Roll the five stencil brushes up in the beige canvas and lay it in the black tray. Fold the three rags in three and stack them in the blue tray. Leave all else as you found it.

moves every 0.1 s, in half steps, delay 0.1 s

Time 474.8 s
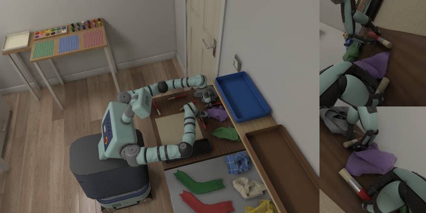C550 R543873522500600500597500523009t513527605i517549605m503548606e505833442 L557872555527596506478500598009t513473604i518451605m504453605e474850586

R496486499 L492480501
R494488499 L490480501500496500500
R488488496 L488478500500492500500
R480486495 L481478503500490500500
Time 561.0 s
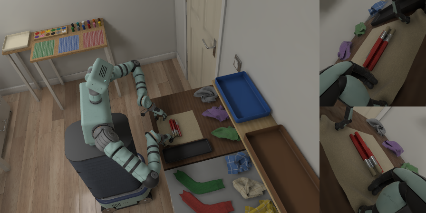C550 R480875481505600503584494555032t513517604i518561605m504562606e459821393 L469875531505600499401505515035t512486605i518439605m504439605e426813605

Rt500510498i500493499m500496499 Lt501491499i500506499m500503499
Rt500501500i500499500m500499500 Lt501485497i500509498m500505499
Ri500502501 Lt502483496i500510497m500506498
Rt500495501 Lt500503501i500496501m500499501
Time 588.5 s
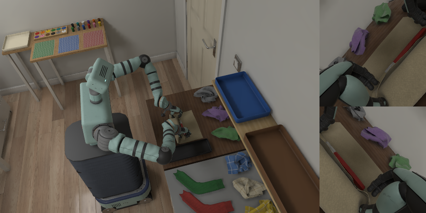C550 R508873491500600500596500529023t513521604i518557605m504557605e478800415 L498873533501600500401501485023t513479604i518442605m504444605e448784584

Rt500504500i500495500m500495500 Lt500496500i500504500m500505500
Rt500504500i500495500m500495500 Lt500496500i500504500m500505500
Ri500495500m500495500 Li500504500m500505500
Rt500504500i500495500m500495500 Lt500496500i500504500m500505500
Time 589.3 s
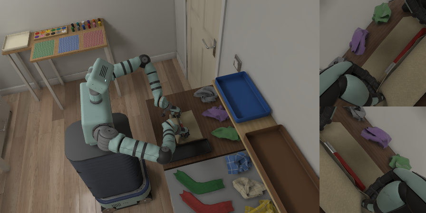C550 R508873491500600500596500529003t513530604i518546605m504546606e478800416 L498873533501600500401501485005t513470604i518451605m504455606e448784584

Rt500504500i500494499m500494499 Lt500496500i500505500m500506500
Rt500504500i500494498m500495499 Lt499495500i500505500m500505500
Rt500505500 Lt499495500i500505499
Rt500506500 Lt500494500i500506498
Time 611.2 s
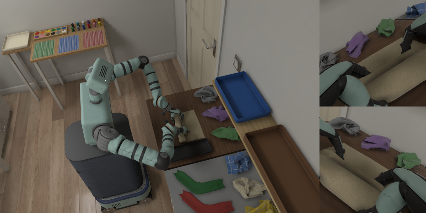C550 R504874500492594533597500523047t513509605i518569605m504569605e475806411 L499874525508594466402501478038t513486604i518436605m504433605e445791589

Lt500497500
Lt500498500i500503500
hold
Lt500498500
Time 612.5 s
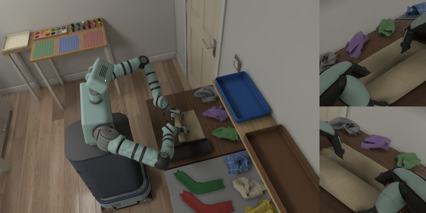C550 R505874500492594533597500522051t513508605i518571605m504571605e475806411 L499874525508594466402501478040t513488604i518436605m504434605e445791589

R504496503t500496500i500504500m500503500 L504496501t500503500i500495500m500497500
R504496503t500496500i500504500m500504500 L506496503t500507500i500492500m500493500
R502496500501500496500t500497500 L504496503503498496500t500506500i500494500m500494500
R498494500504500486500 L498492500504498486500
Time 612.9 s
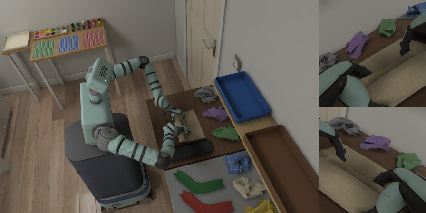C550 R506874500493594533597499523060t512503605i518576605m503576605e475806411 L501874525509594467403502478057t513495604i518426605m503426605e445791589

R494492499505500477500 L492490499505500479500
R492490499506500475500 L492490499506500475500
R492488499506500475500e487526490 L492490497506500475500
R492490499506500475500e487526490 L492490497506502475500e486540510
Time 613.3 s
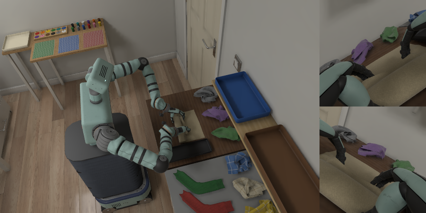C550 R506872500510592537596481522062t512502605i518577605m503577605e472811408 L500872525525592471404519478062t513498604i518424605m503424605e443797591

R492490499508500473500e485530492 L492490499506502473500e480552515
R494490499508500473500 L494490499504500472500e476558513
R492490499505500477500t500502500i500497500m500497500 L494492499503498476500t500498500e477552509
R492496499i500498500m500499500 L492494499502500486500t500494500i500503500m500502500e485532504
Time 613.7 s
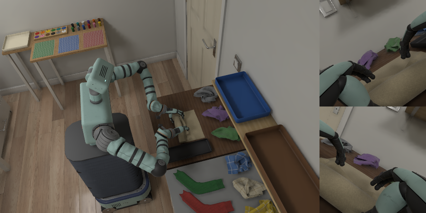C550 R505870500525588541591464521062t512502605i518577605m503577605e470816407 L500871525541588474409536479062t513498604i518424605m503424605e440805594

R492500499501500494500t500499500i499500500 L492498499501500494500t500490500i500506500m500504500
R492500499t500504500i500497500m500496500 L492500499t500488500i500508500m500505500
R494498499500500500500t500503500i500498500m500498500 L494500499500500500500t500499500i500502500m500503500
R498500500499500510500t500499500i500501500m500499500 L498500500499500508500t500503500
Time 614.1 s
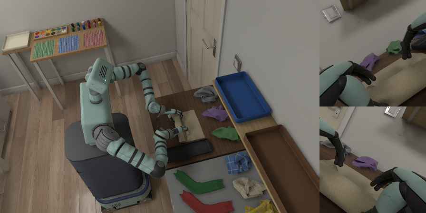C550 R504870500529586541589460521057t513504605i518574605m503574605e468819406 L499871525545586475411540480047t513488605i518430605m503427605e437810594

R502502502497500518500t500502500i500498500m500499500 L502502500495500518500
R502502502495500521500t500503500m500498500 L502502500495500521500
R502502500495500521500t500499500i500501500m500499500 L502502500495500521500
R502502500495500521500t500499500i500500499 L502500500495500521500e513470494
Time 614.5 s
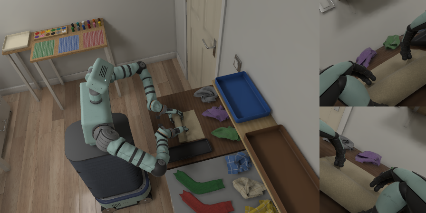C550 R504872500518590539594472522053t513507605i518572605m504572605e470816407 L499872525534590472406528479052t513492604i518428605m504428605e438807594

R504500501495500521500t500503500i500497500m500498500 L502500502495500521500
R504500501495500521500t500502500i500498500m500499500 L502502502495500521500
R502502500495500521500t500502500i500498501m500498500 L504502501495500521500
R502502500495500521500t500500499i500501500m500501500 L504502501497500522500
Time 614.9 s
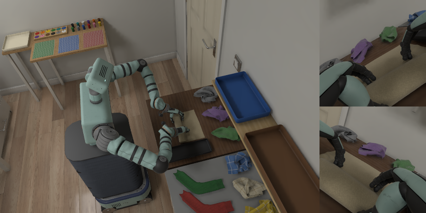C550 R505873500500593536597491522051t513507605i518571605m504571605e473809409 L500873525517593468403510478052t513493604i518428605m504428605e441800593

R502500500495500518500t500501500i500499500m500499500 L500502502497500518500t500499500
R498498500497500510500t500503500i500497500m500498500e510482512 L498498502499500510500t500495500i500503500m500502500
R494498499t500508500i500494500m500496500 L494498499t500490500i500506500m500503500
R494498499t501511499i500492499m500495499 Lt500488499i500508500m500504500
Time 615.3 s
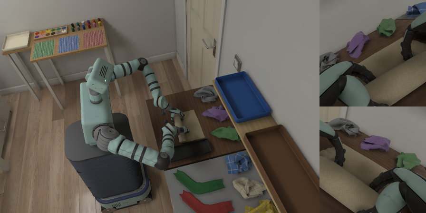C550 R505874500492594534597500522046t513510605i518568606m504569605e475806411 L499874525508594467403501478046t513488605i518431605m504429605e442798592

R494496499t501510499i500492499m500495499 L494496499t500489499i500508500m500505500
R496496499m500495499 Lt500493499m500505500
Rt500503500i500497500m500496500 Lt500496500i499504500
Rm500496500 Lt500498500
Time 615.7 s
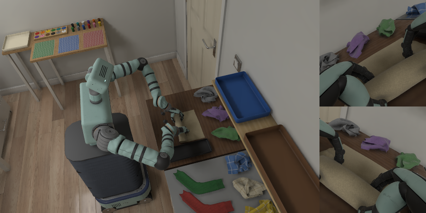C550 R504873500493594534597500522036t513516604i518563605m504566605e475805411 L499873525509594467403501478037t513484604i518435606m504432605e442797592

Rt499501500
Ri500499500 Lt500498500
Li500502500
Rt500501500 Lt500498500
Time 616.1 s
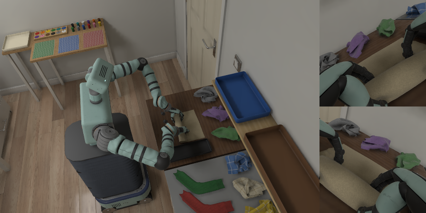C550 R504873500493594534597500522037t513514604i518562605m504565605e475805411 L499873525509594467403501478038t513485605i518436606m504433605e442797592

Ri500501500 Lt500499500i500501500
Rt499497500i500504500m500502500 L498500500t500503500i500497500m500499500
Rt499492500i500509500m500507500 Lt500508500i500492500m500495500
Rt499491500i500511500m500509500 Lt500510500i500490500m500493500
Lm500494500
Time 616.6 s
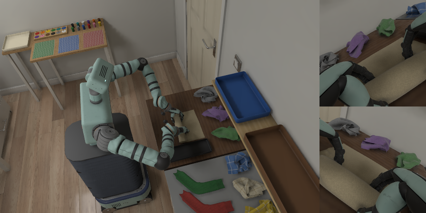C550 R504874500492594533597500522046t513510605i518568605m504569605e475806411 L499874525508594467403501478047t513490605i518431606m504430605e442798592

Rt500496500 L498496500
Le503494496
hold
hold
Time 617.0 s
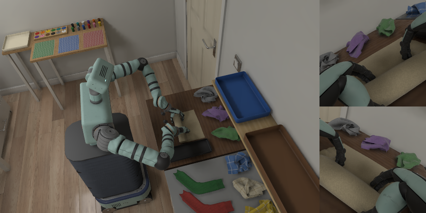C550 R504874500493594534597500522057t512504605i518575605m504574605e475806411 L499874525508594467403501478058t513496605i518425606m503426605e443797592

R500496500
L500496500
R498494500 L500494500
R498494500 L498494500
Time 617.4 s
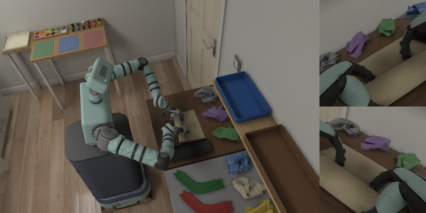C550 R505873500493594533597500522058t512504605i518575605m504574605e475805411 L499874525508594467403501478058t513496605i518425606m503426605e443797592

R500494500 L498494502
R500492500 L498492502
R498488500498500500500 L498488500
R498482500496500499500 L498482500502500500500
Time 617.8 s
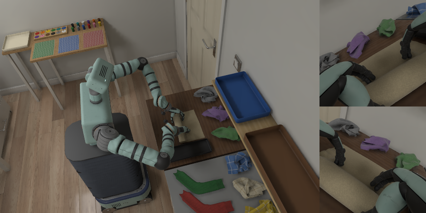C550 R505873500493594533597500522058t512504605i518575605m504574605e475805411 L499873525508594467403501478058t513496605i518425606m503426605e443796592

R498476500496500499500 L498476502504500501500
R498472500496500499500 L498472502504500501500
R498472498 L498472502504500501500
R498474498496500499500 L498474502
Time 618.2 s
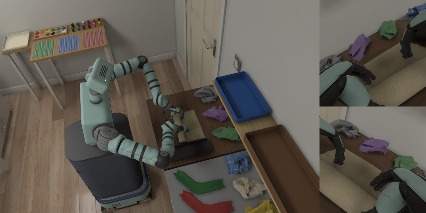C550 R505868500493595531597500522058t512504605i518575605m504574605e476802411 L499869525508595469403501478058t513496605i518425606m503426605e443793592

R498478498 L498478502504500503500
R501484496496500497500t500504500i500494500m500496500 L499484504506500503500t500497500i500503500m500504500
R507490495492500497500t500505500m500495500 L503490507508500501500t500496500m500505500e507482491
R513494496490500499500i500494500m500495500 L508494511510500501500i500503500m500505500e508482489
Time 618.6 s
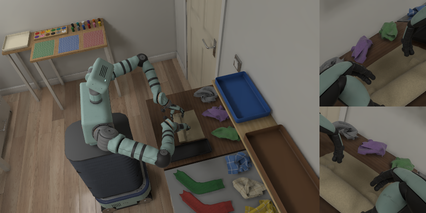C550 R505864499494596529597500522056t512505605i518574605m504574605e476799410 L499864526507596472403500478057t513496605i518426606m503426605e443789592

R519496495488500498500t500504500i500496500m500495500 L514494516510500501500t500497500i500503500m500505500
R525494492488500496500t500501500i500499500m500499500 L519494519510500503500t500497500i500504500
R532494490490500497500t501513498i500492499m500496499 L523494522510500503500t500497500
R534496491490500497500t500502500i500499500m500499500 L527496524512500502500t500496500i500503500
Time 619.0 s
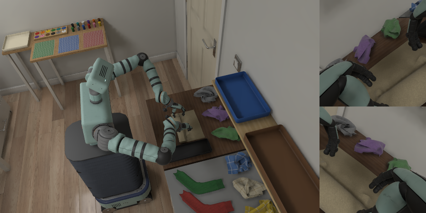C550 R510864497495598521597500522045t513510605i518567605m504568605e478796413 L503864529505598479403500478048t513492605i518430606m504433605e445785590

R536496491488500496500t501510499i500493500m500495500 L528496526512500502500t500494499i500504499m500503499
R536496491488500498500t500496501i500503501m500500501e507486521 L528494526510500501500t500500499i500501500m500500499
R533496493490500499500m500501500e507488521 L527496524510500501500t499500500m500499500
R531496494490500497500 L523498520510500501500t500501500i500499500
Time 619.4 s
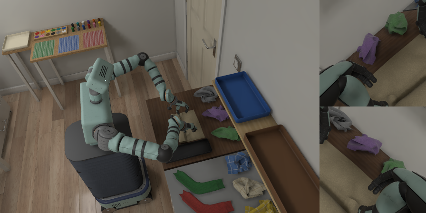C550 R518864495497599513597500522034t513517604i518562605m504565605e479793416 L509864535503599487402500478040t513487604i518434605m504435605e446783588

R527498496492500497500 L522500517510500501500
R525502496494500497500 L522502515508500501500
R525506496494500497500 L522506515506500501500
R525510496494500497500 L520510515504500501500
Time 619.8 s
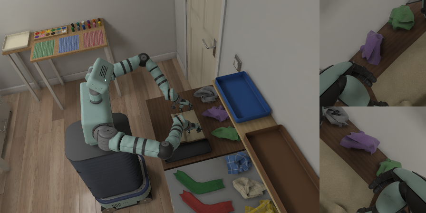C550 R526864493499600506597500522042t513512605i518566606m504567605e480793420 L515865540502600494402500478042t513488604i518433605m504433605e448784585

R525514498494500499500 L520512515506500501500e509510481
R525516498494500499500 L520516513506500501500
R524518499494500497500 L520518513506500499500
R520514499 L517514511504500499500
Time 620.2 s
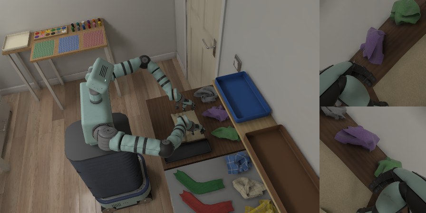C550 R531868492499600502597501523042t513512605i518566606m504567605e480795423 L520868543501600498402500478042t513488604i518433605m504433605e449785582

R508506499498500498500 L507506505502500500500
hold
hold
hold
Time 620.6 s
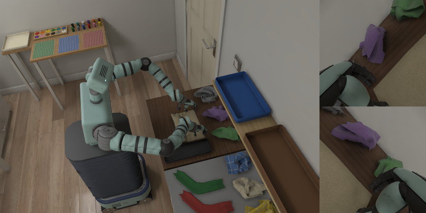C550 R534870492500600500597500523042t513512605i518566606m504567605e480797425 L522870544500600500402500478042t513488604i518433605m504433605e450788580

hold
R498504500 L496504499
R496510499 L496512499
R494512501 L496512499
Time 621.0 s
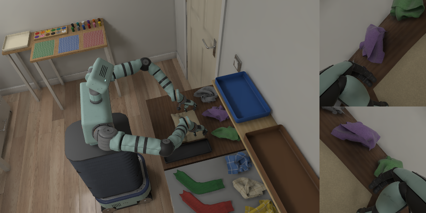C550 R534871492500600500597500522042t513512605i518566606m504567605e480798425 L522871544501600500402501478042t513488604i518433605m504433605e450789580

R496510501 L496510499
R496506499 L496506499
R496504499 L496504499
R498504500 L498504500
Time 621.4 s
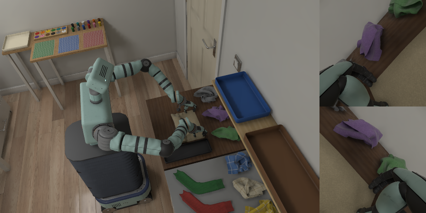C550 R534874492500600500597500523042t513512605i518566606m504567605e480799425 L522874544500600500402500478042t513488604i518433605m504433605e450790580

R498502500 L498502500
hold
hold
Rt500502500i500499500m500498500 Lt500499500i500502500m500502500
Rt500507499i500495499 Lt500491500i500505500m500503500
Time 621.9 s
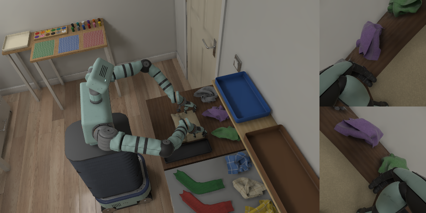C550 R534875492500600500597500522042t513512605i518566606m504566605e480800426 L522875544501600500402501478042t513488604i518433605m504433605e450791580

Rt501514497i500491498m500496499 L496498501t501482497i500511499m500506499
R496498499t501516497i500490498m500495499 Lt501478495i500514497m500507498
Rt500509499i500495500 L496496499t501487497i500509498m500506499
Rt499490502i500506502m500502501 Lt499512502i500494501m500498501
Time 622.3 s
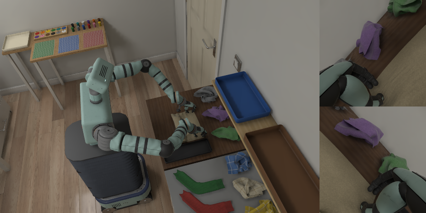C550 R533875492500600500597500522021t514526603i518557604m504562604e480800425 L522875544501600500402501478015t514470601i518445603m504440604e450791580

R496496499t499487502i500508501 L496496499t499518503i500489502m500494501
Rt499491501i500505501m500501501 Lt499513503i500493502m500498501
Rt500497500i500502500 L496498499t500506501i500497501m500499501
R496498499m500499500 L496498499
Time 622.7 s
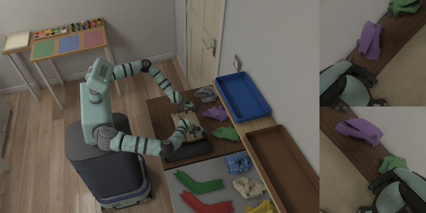C550 R533875492500600500597500522035t513516604i518563605m504563605e480800425 L522875544501600500402501478034t513484604i518437606m504437605e450791580

L494498499
R496498499
hold
Rt500501500i500498500m500498500 Lt500498500i500502500m500501500
R496498499t500509499i500494499m500497499 L496498499m500502500
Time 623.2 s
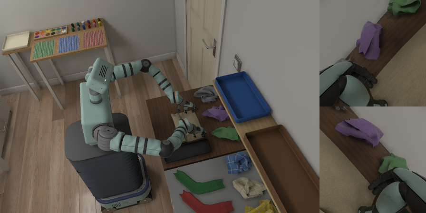C550 R533875492500600500597500522035t513516604i518563605m504563605e480800425 L521875544501600500402501478035t513484605i518437606m504437606e450791580

Rt501518496i499488498m500494499 Li500502499
R496496499t502523494i499486497m500492498 Li500502499m500502499
Rt501513496i500491498m500494499
R496496499t499486503i501509502m500504501 Li500499500
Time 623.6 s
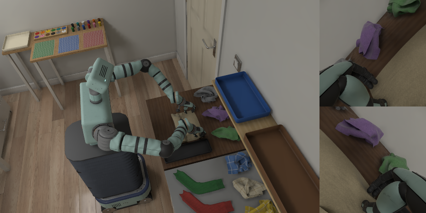C550 R533875492500600500597500522012t514531602i517553604m504557604e480800425 L521875544501600500402501478031t513483605i518439605m504438605e450791580

Rt499483505i501510503m500505502 L496498499t500498500i500501500m500502500
Rt499486504i500508502 L494498499t501490498i500505499m500502500
R496496499 Lt500499500i500501501m500501501
Ri500501500 Lt500493499i500504500m500502500
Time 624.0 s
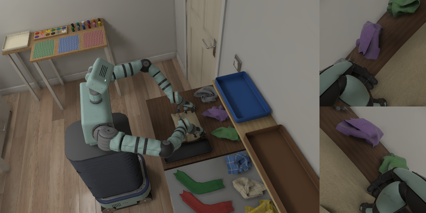C550 R532875492500600500597500522026t513521604i518559605m504560605e480800425 L521875544500600500402500478027t513480604i518441605m504440605e449791580

Lt501487497i500508498m500505499
Li500509498
Lt500493498i500504499
R496498499 L496496499t499513503i500492502m500496501
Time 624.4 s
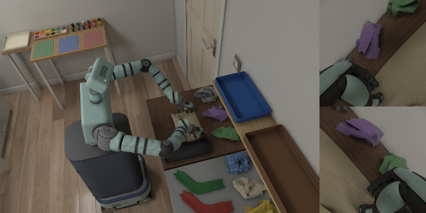C550 R532875492500600500597500522028t513519605i518559605m504560605e480800425 L521875544501600500402501478009t514468602i518448603m504445604e449791580

hold
hold
Rm500499500
Lt500503500
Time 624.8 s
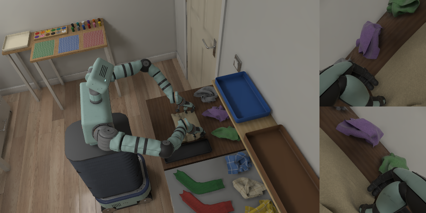C550 R532875492500600500597500522028t513519605i518559605m504560605e480800424 L520875544501600500402501478026t513479605i518441605m504441605e449791581

Rt500499500 Li500501500m500501500
R498496500 L500496502498500512500
L504492503494500527500
L506490501493498535500t500499500
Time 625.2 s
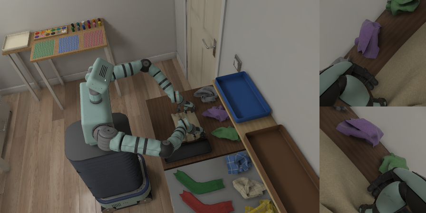C550 R532875492500600500597500522028t513519605i518559605m504559605e480800424 L520875544494600499403494478027t513481605i518441605m504442605e450790580

Rm500501500 L504490501491498535500t500501500i500498500m500498500
L498492500493500521500
L492494497t500501500
L492496499500500498500t500503500i500497500m500497500
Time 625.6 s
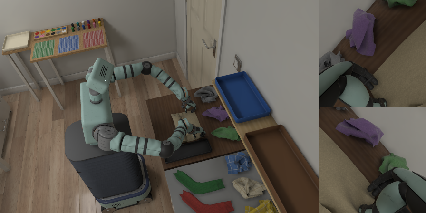C550 R532875492500600500597500522028t513519605i518559605m504560605e480799424 L521873544474596494406473478029t513482605i518440605m504440605e451792576

L492496499503500494500t500501500i500498500m500498500
L492496499503500494500t500504500i500496500m500496500
L492496499501500494500
L492498499501500490500
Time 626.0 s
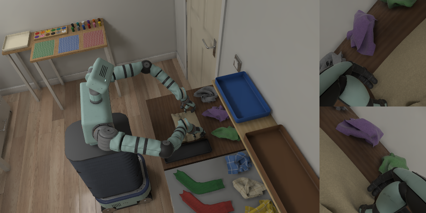C550 R532875492500600500597500522028t513519605i518559605m504560605e480800424 L520873543478597495405477478036t513485605i518436605m504436605e451790577

L492500501505500482500
L492502501505500479500
L492504499505500479500
L494502499505500479500
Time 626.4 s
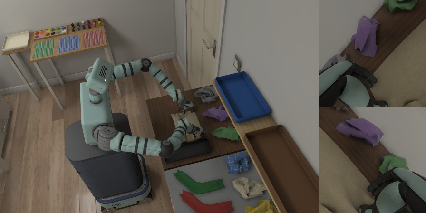C550 R532875492500600500597500522028t513519605i518559605m504560605e480800424 L519874543493600498403492478038t513486604i518435605m504435605e450789579

L494502499505500479500
L494502499504500484500
hold
hold
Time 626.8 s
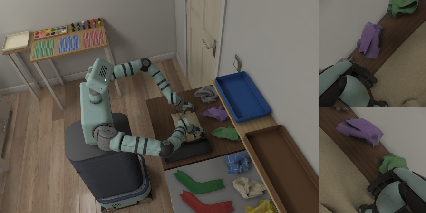C550 R532875492500600500597500522028t513519605i518559605m504560605e480800424 L519875543503600501403504478038t512486604i518435605m504435605e449790581

hold
Lt500498500i500501500
L500500500t501493499i500504499m500502499
Lt501487498i500508499m500504499
L500500500t501484497i500510498m500505499
Lt500502501i500500501m500500501
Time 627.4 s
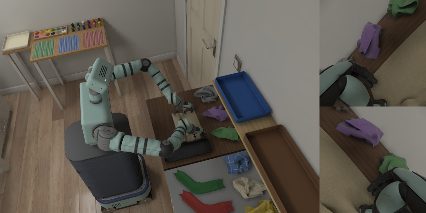C550 R532875492500600500597500522028t513519605i518559605m504560605e480800424 L519875543503600501403503478030t513480604i518439605m504437604e449790581

L500498500m500500501
L500496502t499511502i500495501
L500498500t499510501e503500492
Lt499508501e503500492
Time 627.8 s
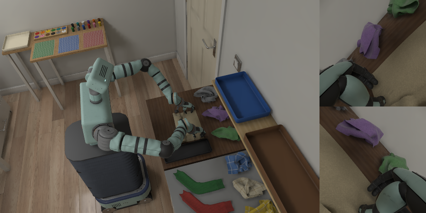C550 R532875492500600500597500522028t513519605i518559605m504560605e480800424 L519875543503600501403504478027t513479604i518440606m504439605e449790581

L498500500t500507501
hold
Lt500499500i500501500
L498500502t501488498i500506499m500503499
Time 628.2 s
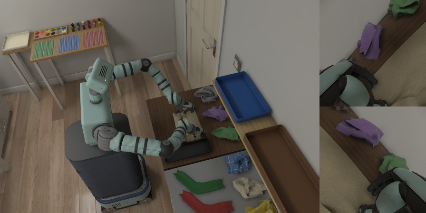C550 R532875492500600500597500522028t513519605i518559605m504560605e480800424 L520875543503600501403504478033t512485605i518439605m504439605e450789580

Lt502477494i499513497m500507498
Lt503469489i499519494m500510497
L498498500t499506501i500496501m500499501
L498496500
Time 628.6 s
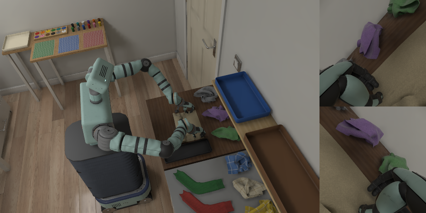C550 R532875492500600500597500522028t513519605i518559605m504560605e480800424 L520875544503600501403503478004t514465600i517451602m504445603e450790580

L500496500t499517505i501491503m500496502
Lt500507502
Lt500503501
L500498502
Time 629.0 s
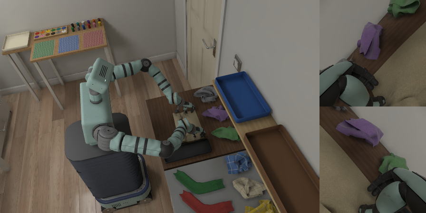C550 R532875492500600500597500522028t513519605i518559605m504560605e480800424 L520875544503600501403504478023t513478604i518442605m504442605e450790580

Lt500503501
hold
hold
R498490500t500501500m500499500 L498492500
R498484500500502500500 L498486500500502500500
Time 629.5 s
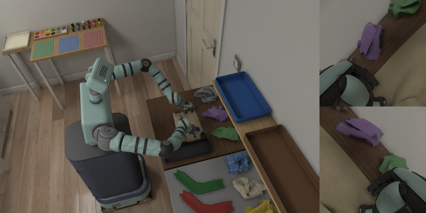C550 R532875492500600500597500522028t513519605i518559605m504560605e480800424 L521875544503600501403503478024t513479605i518443605m504442605e450790580

R498484500 L498482500t500501500
R498488500500502500500t500498500i500502500m500502500 L498486500500502500500t500501500i500497500m500498500
R498492500500504500500t500492500i500508500m500508500 L500490500t500507499i500492500m500492500
Rt500490500i500509500m500510500 L502494500500502500500t500510500i500489500m500489500
